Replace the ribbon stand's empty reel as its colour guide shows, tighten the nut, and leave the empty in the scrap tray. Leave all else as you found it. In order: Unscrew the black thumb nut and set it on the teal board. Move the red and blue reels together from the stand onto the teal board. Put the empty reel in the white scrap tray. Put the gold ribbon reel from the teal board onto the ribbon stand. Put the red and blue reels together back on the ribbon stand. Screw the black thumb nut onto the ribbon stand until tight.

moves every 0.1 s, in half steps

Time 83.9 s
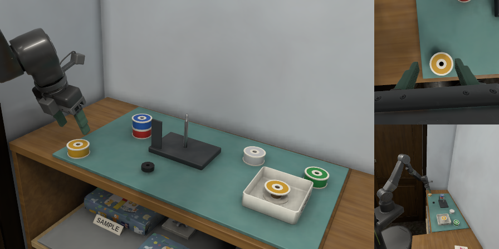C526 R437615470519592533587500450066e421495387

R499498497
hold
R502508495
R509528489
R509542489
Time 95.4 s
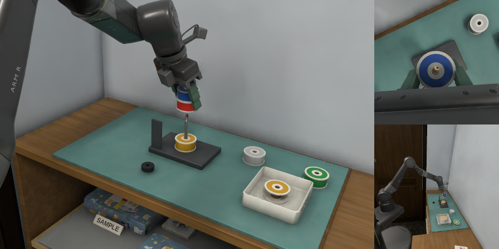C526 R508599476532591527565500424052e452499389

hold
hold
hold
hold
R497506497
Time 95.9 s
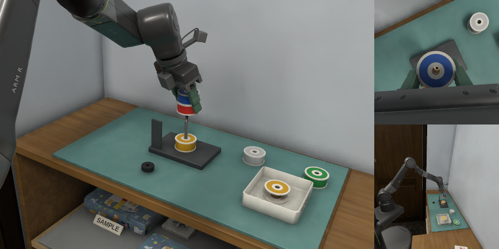C526 R508600476532591526564500423052e452499390

R497514497
R498522499
R498528499
R499538497
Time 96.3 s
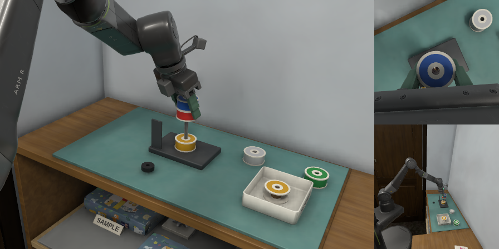C526 R507605476532591526564500423052e452501392

R499546497503500499500
R499550497
R499546497
R499536497
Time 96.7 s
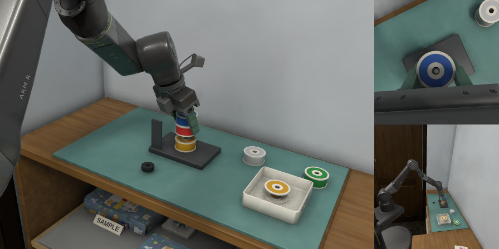C526 R507616476532591527564500423052e454505397

R499522497
R499510497
R499500497500500500500
R499498497
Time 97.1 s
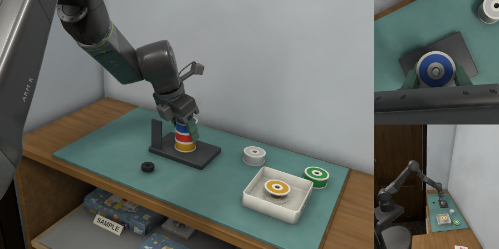C526 R507619475532591527564500423052e454507398

hold
R499498497500500500515
hold
hold
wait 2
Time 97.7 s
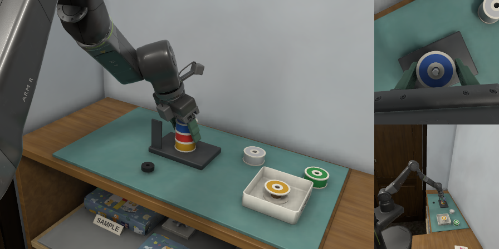C526 R507619475532591527564500423067e454507398

hold
R501494498
R499470497499502502500
R494444493498502505500
R478432477493506510500
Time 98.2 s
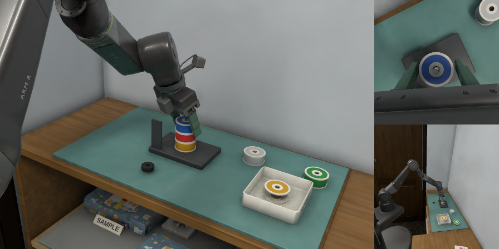C526 R507613475531592526563501422067e453504395

R460434458488512517500
R442454439486514522500
R432480427484516526500
R428506426483516527500
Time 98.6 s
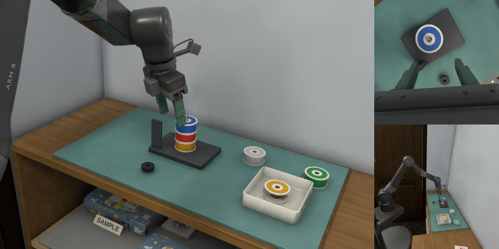C526 R498604465521597516556502417067e449496386

R433528430481516527500
R448554446484514521500
R466576465488510517500
R482570481492506512500
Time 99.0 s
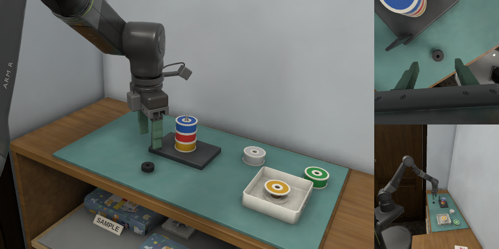C526 R484615452503600502546500411067e449497388

R493548492497504507500
R497522497
R499506497
hold
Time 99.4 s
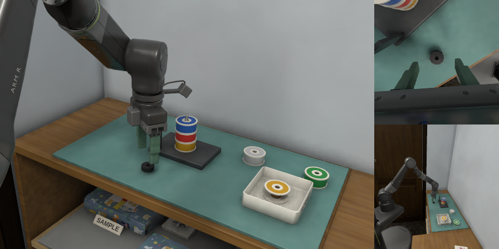C526 R484621451500600500544500410067e450500391

hold
R501522498500498500481
R501546498
R499548497
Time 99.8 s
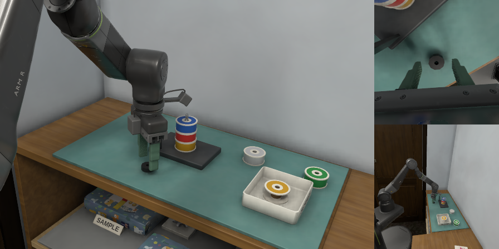C526 R484627451500600500545500411056e451502394

R499532497
R499516497
hold
hold
hold
